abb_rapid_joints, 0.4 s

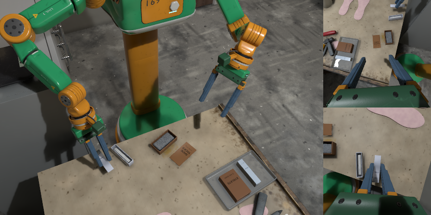R joints 56 79 -93 107 57 -35 -152, 366 -300 620, 40 9 -91, 26 -97 2, 19. L joints 30 21 -23 110 54 -99 153, 383 52 719, 18 -49 -85, -94 -35 1, 71. Torso joints 621. Camera 791 -298 1360, -57 25 -78, 41 91 0
T_ROB_R: MoveAbsJ [56.5,79.1,-93.4,106.5,56.6,-35.5,-151.9], vmax, fine, tool0;
T_ROB_R: g_MoveTo 18.9;
T_ROB_L: MoveAbsJ [29.7,21.1,-22.5,109.9,54.2,-99.2,152.5], vmax, fine, tool0;
T_ROB_L: g_MoveTo 70.6;
Set_torso [621.1];

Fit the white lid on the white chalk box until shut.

T_ROB_R: MoveAbsJ [53.3,80.8,-94.2,118.6,46.2,-37.6,-146.1], vmax, fine, tool0;
T_ROB_R: g_MoveTo 0.0;
T_ROB_L: MoveAbsJ [29.7,21.0,-22.6,109.9,54.1,-99.2,152.5], vmax, fine, tool0;
